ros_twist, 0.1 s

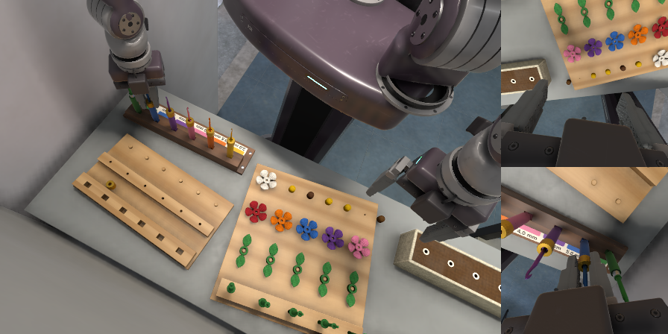R 334 -211 116, -1 0 -100, 83 -56 -1, 17. L 208 312 246, 0 1 -100, 0 -100 -1, 94. Base. Camera 499 199 663, -36 -23 -91, -70 71 10

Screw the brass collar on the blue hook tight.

right_twist: {linear: {x: 0.000, y: -0.001, z: -0.004}, angular: {x: 0.00, y: 0.00, z: -1.83}}
right_gripper: {position: 0.000}
left_twist: {linear: {x: 0.000, y: 0.000, z: 0.000}, angular: {x: 0.00, y: 0.00, z: 0.00}}
left_gripper: {position: 0.094}
cmd_vel: {linear: {x: 0.000, y: 0.000}, angular: {z: 0.00}}
